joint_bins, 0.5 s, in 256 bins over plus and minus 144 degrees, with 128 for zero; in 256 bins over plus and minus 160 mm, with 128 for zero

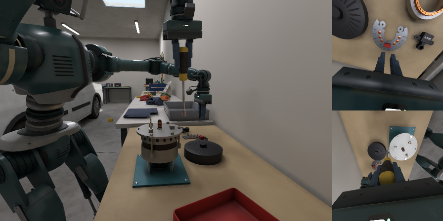R joints 124 6 -113 65 -47 82 107, 513 15 373, 2 16 -99, -83 -55 -11, 29. L joints 91 43 -103 64 -84 79 -132, 573 336 131, 0 0 -100, -46 89 0, 15. Torso joints 403. Base. Camera 588 -521 327, -23 95 -19, 97 24 0

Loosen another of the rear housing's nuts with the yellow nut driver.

130 127 121 131 134 122 159 0 128 128 128 128 128 128 128 35 127 128 128 128
